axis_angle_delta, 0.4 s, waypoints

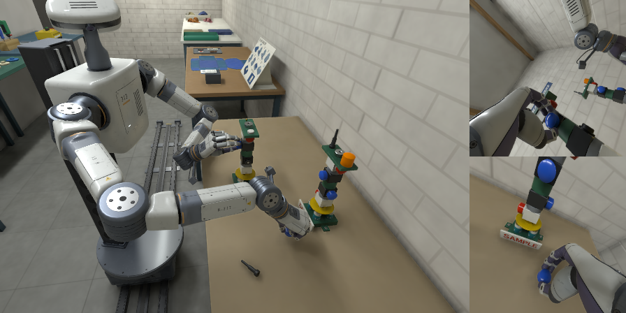R 711 -271 46, -2 15 -99, 100 1 -2, 22, tips 15 26 124, 23 63 126, 6 64 125, -10 42 56, -22 42 51. L 512 -38 194, 96 28 4, -10 49 -86, 32, tips 15 -21 124, 24 -68 125, 6 -68 125, -10 -40 62, -21 -39 56. Base. Camera 576 -763 669, -8 81 -59, 99 11 3

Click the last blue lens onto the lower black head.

right position: -3.1 3.8 2.2; rotation: 0.98 0.14 0.16 17.9; gripper: 0.7; thumb: 0.2 2.1 -0.7; index: -0.2 -1.1 -0.3; middle: 0.0 -0.9 -0.4; ring: 0.0 0.0 0.0; little: 0.1 -0.1 0.1
left position: -4.9 -0.9 2.1; rotation: 0.29 0.80 -0.52 8.7; gripper: 4.7; thumb: 0.0 0.6 0.0; index: 0.0 -1.0 0.0; middle: 0.0 -1.1 0.0; ring: 0.0 0.0 0.3; little: 0.0 0.0 0.3
base: 0.0 0.0 0.0
